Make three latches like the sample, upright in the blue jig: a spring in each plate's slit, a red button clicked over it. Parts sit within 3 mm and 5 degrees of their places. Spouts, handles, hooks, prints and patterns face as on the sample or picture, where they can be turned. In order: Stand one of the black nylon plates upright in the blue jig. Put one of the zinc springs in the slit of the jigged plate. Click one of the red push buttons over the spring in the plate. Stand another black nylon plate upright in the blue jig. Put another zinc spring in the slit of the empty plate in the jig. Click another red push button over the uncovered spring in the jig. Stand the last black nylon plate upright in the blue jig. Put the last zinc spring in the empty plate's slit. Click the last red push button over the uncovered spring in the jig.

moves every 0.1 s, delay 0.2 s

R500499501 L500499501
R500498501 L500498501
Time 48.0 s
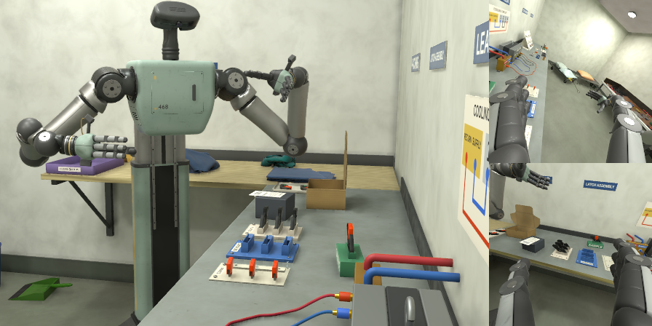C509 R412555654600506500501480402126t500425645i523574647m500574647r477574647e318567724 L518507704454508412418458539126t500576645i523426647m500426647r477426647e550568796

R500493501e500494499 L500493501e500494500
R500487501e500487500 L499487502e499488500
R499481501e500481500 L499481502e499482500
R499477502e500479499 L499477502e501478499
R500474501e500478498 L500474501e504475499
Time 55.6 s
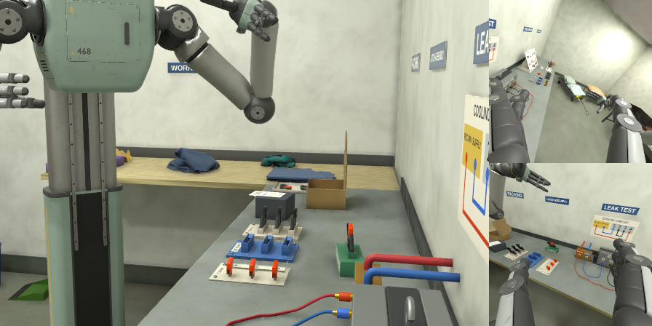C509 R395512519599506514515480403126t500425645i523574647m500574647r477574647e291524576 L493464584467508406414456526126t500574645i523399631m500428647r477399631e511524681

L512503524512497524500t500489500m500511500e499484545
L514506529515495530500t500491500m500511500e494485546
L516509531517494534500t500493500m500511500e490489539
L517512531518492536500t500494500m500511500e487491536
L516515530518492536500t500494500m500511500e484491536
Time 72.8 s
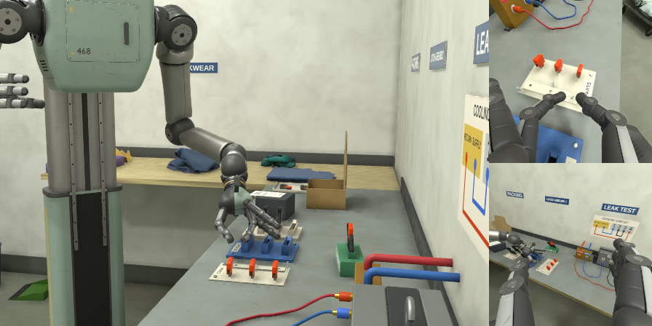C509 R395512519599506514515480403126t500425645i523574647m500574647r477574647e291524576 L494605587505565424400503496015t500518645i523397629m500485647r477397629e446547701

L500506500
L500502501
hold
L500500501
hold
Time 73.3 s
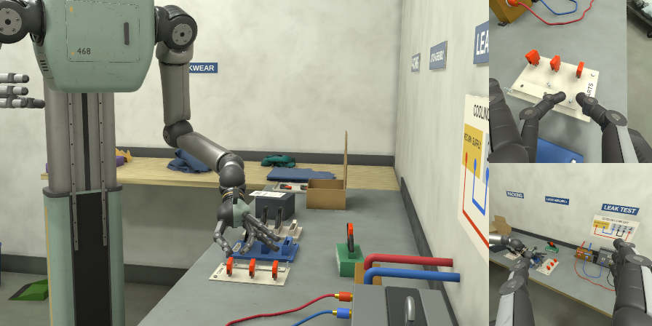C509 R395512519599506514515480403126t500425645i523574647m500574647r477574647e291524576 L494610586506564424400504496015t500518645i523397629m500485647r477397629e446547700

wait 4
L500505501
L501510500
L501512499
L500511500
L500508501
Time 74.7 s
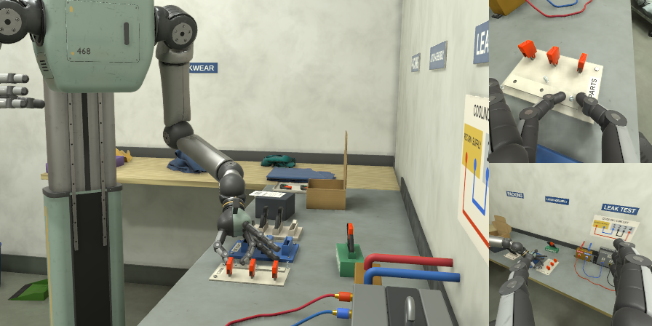C509 R395512519599506514515480403126t500425645i523574647m500574647r477574647e291524576 L494616585506564424400504496015t500518645i523397629m500485647r477397629e446548698

Lt500497500m500502500
L499500501t500494500m500505500
hold
Lt500499500m500506500
Lt500500499m500506500
Lm500506500
L501497501t500497499m500501499
L500492501t500493498i500501501m500505497r500501501
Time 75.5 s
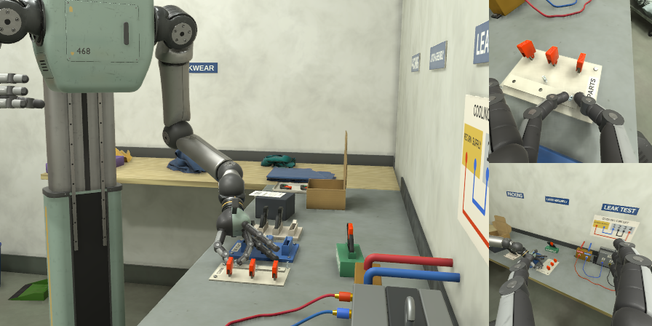C509 R395512519599506514515480403126t500425645i523574647m500574647r477574647e291524576 L494616585506564424400504496006t500515646i523397629m500491647r477397629e446548698

L500484501i500505504m500506497r500505504
L500478503t500496499i500506505m500504498r500506505
L502469508499502500500
L505463516499504500500i500505504r500505504
L509470531500505499500i500505504r500505504
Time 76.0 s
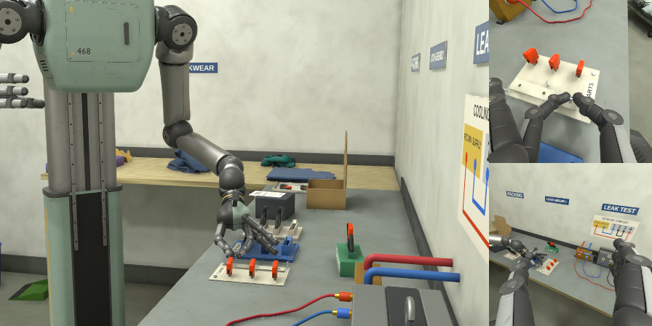C509 R395512519599506514515480403126t500425645i523574647m500574647r477574647e291524576 L494609586505565424400504496002t500512645i523402633m500493646r477402633e446547701

L512484544500506499500
L514493550499508500500t500497499m500505498
L515497552499508500500t500496499i500502501m500506498
L513500549500507500500i500502501m500507497r500502501
L511502543500506500500i500502502m500506498
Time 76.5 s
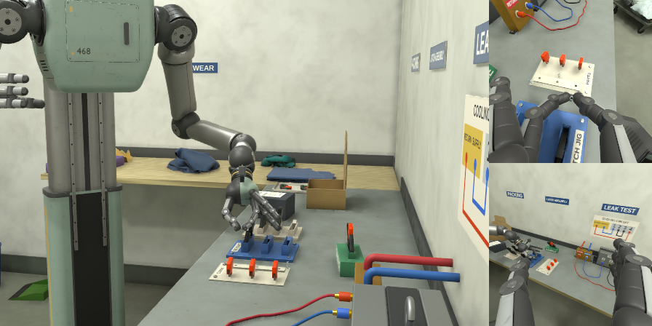C509 R395512519599506514515480403126t500425645i523574647m500574647r477574647e291524576 L499598606498564423400505507002t500512645i523407637m500493646r477407637e454538718

L509504532500505500500i500504502m500505498r500502501
L506507522t500497499i500503501r500502501
L503506512i500500499
L501505506i500499499
Li500498499r500499500
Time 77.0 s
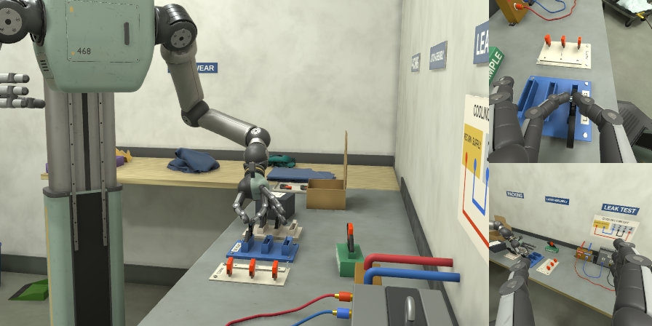C509 R395512519599506514515480403126t500425645i523574647m500574647r477574647e291524576 L504600624492564424401505515002t500512645i523412640m500493646r477410639e458532725

hold
hold
Lr500498498
Lr500497497
hold
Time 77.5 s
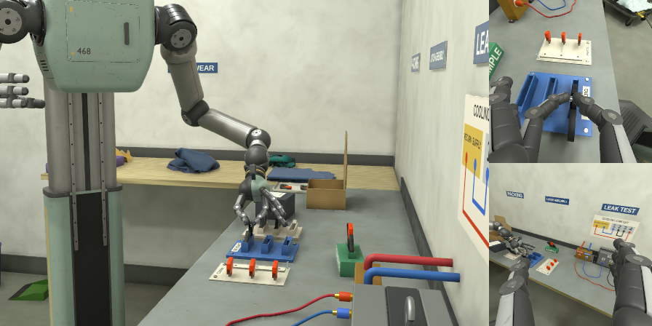C509 R395512519599506514515480403126t500425645i523574647m500574647r477574647e291524576 L504601624492564424401505515002t500512645i523410638m500493646r477409639e458532725

Lr500501500
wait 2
L501504500504500502500
L502507499507500504500
L501507499505500503500
L500506500
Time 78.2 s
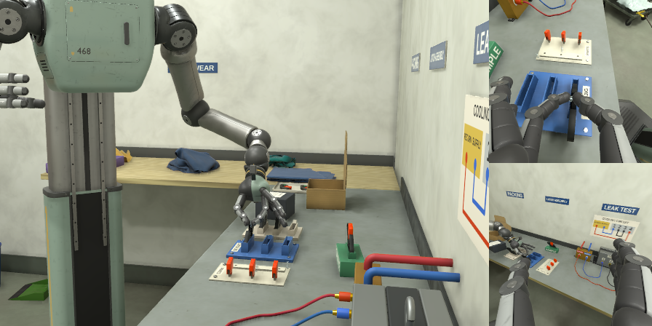C509 R395512520599506514515480403126t500425645i523574647m500574647r477574647e291524576 L505602624490567426401502515002t500512645i523410638m500493646r477409638e461532724

L499504501
hold
L498500501
L497500502
L496500502
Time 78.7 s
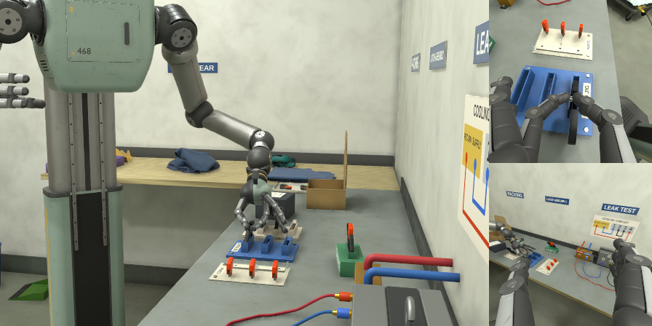C509 R395512519599506514515480403126t500425645i523574647m500574647r477574647e291524576 L505604624489569428401500515002t500512645i523410638m500493646r477409638e461532723

L497500501
L498501501
L499501501
L499501501
hold
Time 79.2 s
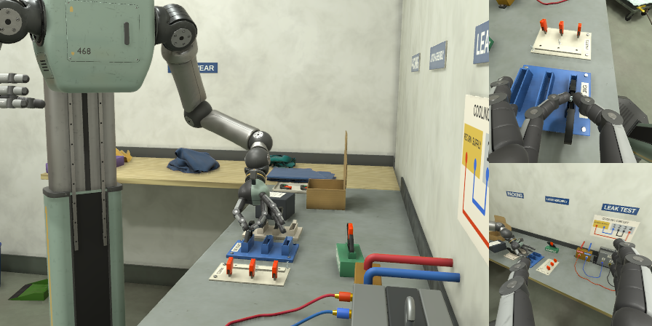C509 R395512519599506514515480403126t500425645i523574647m500574647r477574647e291524576 L503605624489569428401500515002t500512645i523410638m500493646r477409638e460532724

hold
Lt500498499m500503499
Lt500499500m500501500
Lt500501500m500499500
hold
Lt500501500m500499500
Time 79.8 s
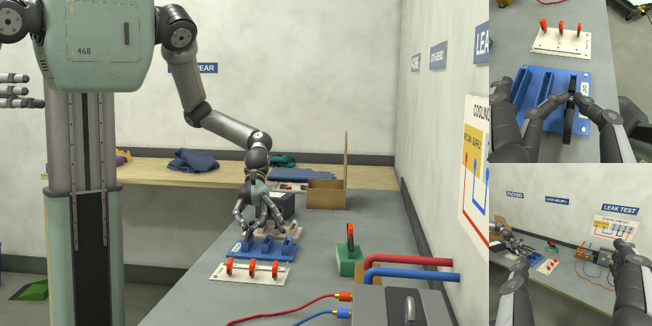C509 R395512519599506514515480403126t500425645i523574647m500574647r477574647e291524576 L503605624489569428401500515002t500512645i523410638m500492647r477409638e460532724

Lt500502500m500499500
Lt500504500m500497500
Lt500505500i500496497m500494500r500496498
Li500492494m500494500r500493495
Lt500502500i500491493r500492494
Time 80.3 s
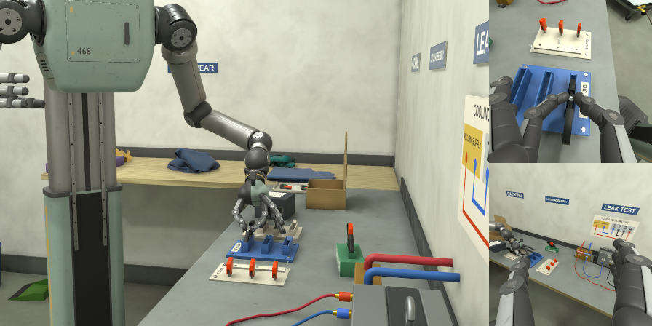C509 R395512519599506514515480403126t500425645i523574647m500574647r477574647e291524576 L503605624489569428401500515007t500515645i523410638m500490647r477409638e460532723

Li500493495r500493494
Li500495496r500494496
Li500496497m500499500
hold
hold
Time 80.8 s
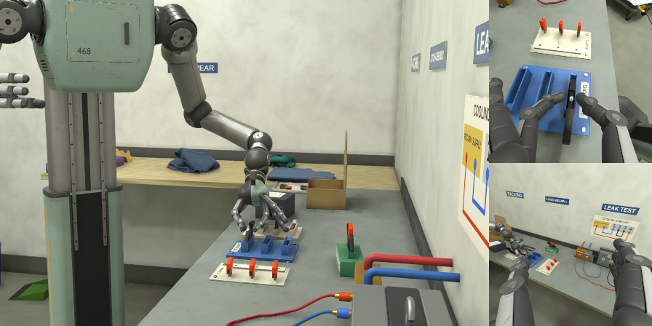C509 R395512519599506514515480403126t500425645i523574647m500574647r477574647e291524576 L503605624489569428401500515015t500518645i523399630m500485647r477398630e460532723

L500494501
L500487499
L502482488
L506482475501501499500
L509487462502501499500
L511494453503501499500
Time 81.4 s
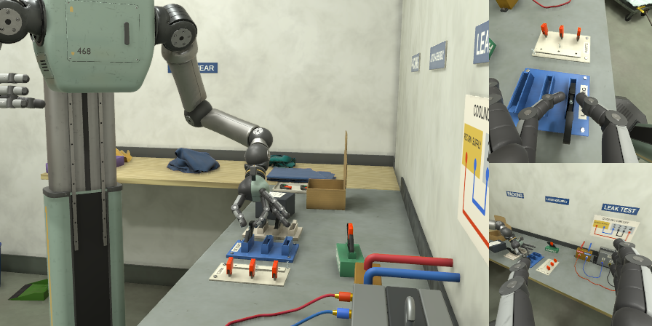C509 R395512520599506514515480403126t500425645i523574647m500574647r477574647e291524576 L504599620489569428401500515016t500518645i523397629m500484647r477398629e463533722

L512498450503500498500
L512499450502500498500
L511499451502500498500
L511498451503501498500
L511499451503501498500
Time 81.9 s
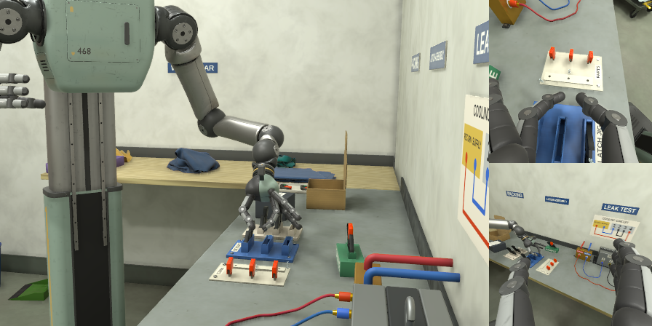C509 R395512519599506514515480403126t500425645i523574647m500574647r477574647e291524576 L510598595490573432401502517016t500518645i523397629m500484647r477398630e477541702

L512500451502500498500
L511504456502500499500
L509507462502500499500
L506511475
L503513487
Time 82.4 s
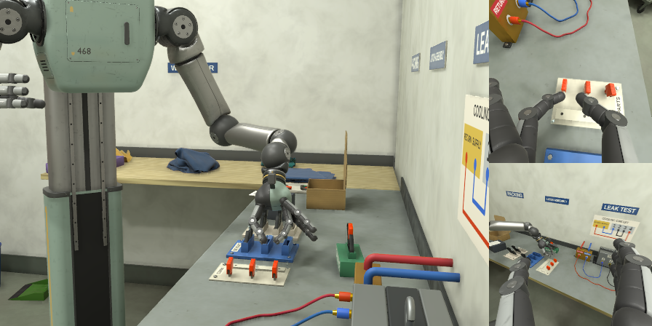C509 R395512519599506514515480403126t500425645i523574647m500574647r477574647e291524576 L517599569491576436402504518016t500518645i523397629m500484647r477398630e487543678

L501510496
L501506500
L500502501
hold
hold
